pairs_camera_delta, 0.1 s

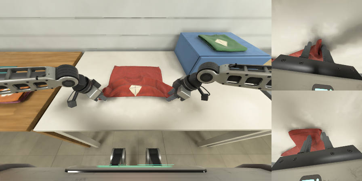R 186 31 496, -34 45 82, -42 71 -56, 36. L -183 32 495, 23 39 89, -74 -52 42, 36. Base. Head 0 52. Camera 1215, 0 -62 -78

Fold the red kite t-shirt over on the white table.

R: position x=+0 y=-1 z=-1 | L: position x=+0 y=-1 z=-1 rotation rx=+0.0 ry=+0.0 rz=+0.1 | base forward=+0 left=+0 turn_left=+0.0
